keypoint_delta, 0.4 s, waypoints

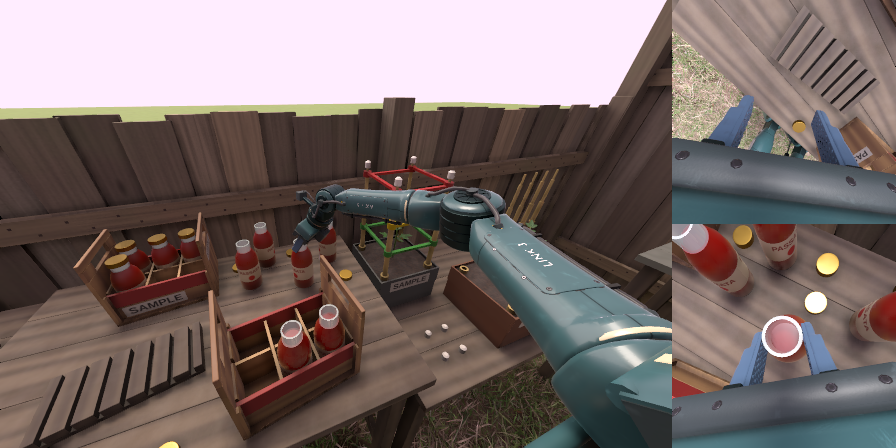R -107 400 563, -46 85 27, 50 0 86, 39. L -516 279 163, 1 100 0, 58 0 82, 66. Base. Camera 563, 0 50 86, 100 0 0

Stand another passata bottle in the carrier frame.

R495431456499498494481498482 L501499498500500501500501501 B499500500
